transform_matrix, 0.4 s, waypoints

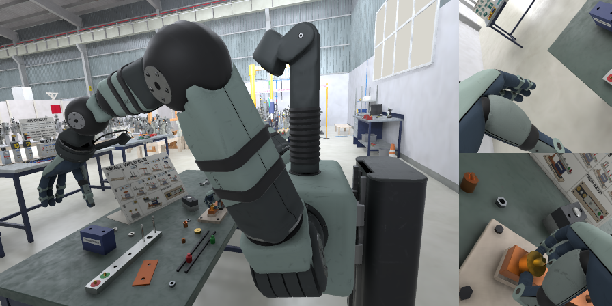R 482 -441 44, 1 9 -100, 97 -25 -2, 14, tips 14 21 91, 14 56 92, 6 38 52, -8 36 46. L 522 193 340, 0 0 -100, -100 0 0, 81, tips 13 10 103, 18 -89 104, 3 -89 105, -11 -90 102. Base. Camera 42 542 518, 32 -93 -19, -95 -31 -6
right matrix: 0.252 0.968 0.005 0.482 0.964 -0.251 0.089 -0.441 0.088 -0.017 -0.996 0.044; gripper: 0.014; thumb: 0.014 0.021 0.091; index: 0.014 0.056 0.092; middle: 0.006 0.038 0.052; ring: -0.008 0.036 0.046
left matrix: 0.000 -1.000 -0.002 0.522 -1.000 0.000 0.001 0.193 -0.001 0.002 -1.000 0.340; gripper: 0.081; thumb: 0.013 0.010 0.103; index: 0.018 -0.089 0.104; middle: 0.003 -0.089 0.105; ring: -0.011 -0.090 0.102
base: 0.000 0.000 0.000

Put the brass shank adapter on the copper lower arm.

right matrix: 0.251 0.968 0.005 0.483 0.964 -0.251 0.090 -0.441 0.088 -0.018 -0.996 0.044; gripper: 0.016; thumb: 0.014 0.019 0.091; index: 0.014 0.058 0.092; middle: 0.006 0.038 0.053; ring: -0.008 0.035 0.047
left matrix: 0.000 -1.000 -0.001 0.522 -1.000 0.000 0.000 0.192 0.000 0.001 -1.000 0.340
base: 0.000 0.001 0.000
